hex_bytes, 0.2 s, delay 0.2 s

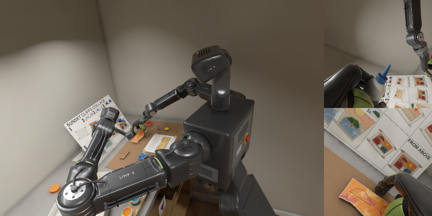R -221 747 1140, 0 100 -1, -94 0 35, 68, tips 15 5 124, 24 88 126, 7 88 125, -10 40 66, -21 39 60. L -294 465 845, -43 66 62, -30 54 -79, 5, tips 14 -34 124, 20 -55 125, 4 -52 124, -13 -52 121, -27 -61 109. Base. Camera 769, -4 44 90, 100 9 0

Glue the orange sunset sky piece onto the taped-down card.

8008008007FA7F47FF6848008288008007E58008007DF800800800800800800800800800800800800800FFF800800800800800800800800800800800800800800800800800800
